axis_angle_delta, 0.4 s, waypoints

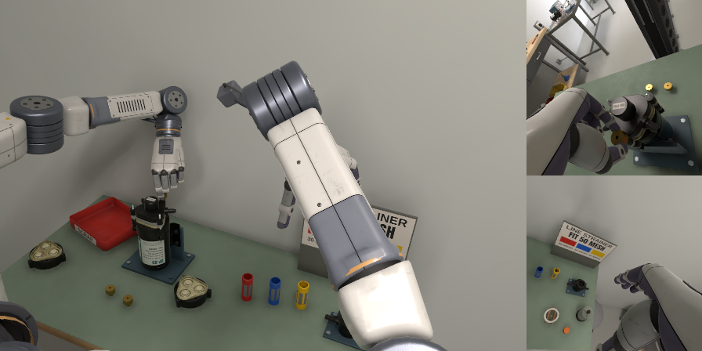R 514 -216 473, 0 0 -100, 100 0 0, 96, tips 15 -12 123, 21 106 124, 4 106 125, -13 107 122, -28 104 102. L 620 284 206, 0 0 -100, 68 73 0, 6, tips 15 -31 124, 16 -61 124, 7 -44 70, -9 -40 62, -21 -39 56. Camera 13 -544 875, 66 55 -52, 67 -74 6

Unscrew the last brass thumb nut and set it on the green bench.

right position: 0.0 0.1 0.0; rotation: -0.15 -0.29 0.94 0.1
left position: -0.1 0.1 0.0; rotation: 0.01 0.00 1.00 39.9; gripper: 0.0; thumb: 0.3 -2.3 -0.8; index: 0.4 2.0 -0.8; middle: 0.0 0.0 -0.4; ring: -0.1 0.0 -0.3; little: 0.0 -0.1 -0.3
